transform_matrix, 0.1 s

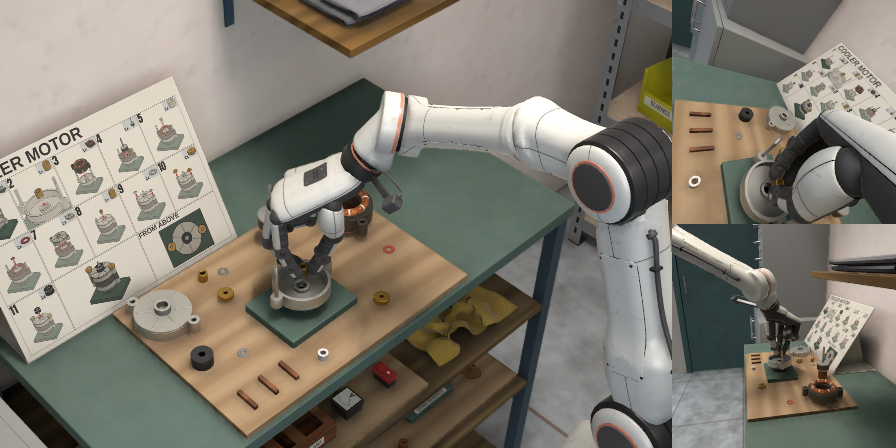R 645 -14 110, 1 2 -100, 77 64 2, 6, tips 22 51 176, 34 77 178, 9 79 177, -14 60 80, -32 59 73. Camera -165 944 1325, 46 -59 -67, -78 -63 2
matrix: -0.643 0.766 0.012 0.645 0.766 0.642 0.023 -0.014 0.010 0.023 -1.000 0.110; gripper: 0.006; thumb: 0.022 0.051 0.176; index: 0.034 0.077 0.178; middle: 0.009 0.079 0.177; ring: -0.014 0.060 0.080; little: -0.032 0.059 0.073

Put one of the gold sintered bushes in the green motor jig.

matrix: -0.641 0.768 0.021 0.647 0.768 0.640 0.025 -0.013 0.006 0.032 -0.999 0.102; gripper: 0.000; thumb: 0.023 0.057 0.175; index: 0.033 0.073 0.177; middle: 0.009 0.076 0.176; ring: -0.015 0.061 0.081; little: -0.031 0.059 0.073
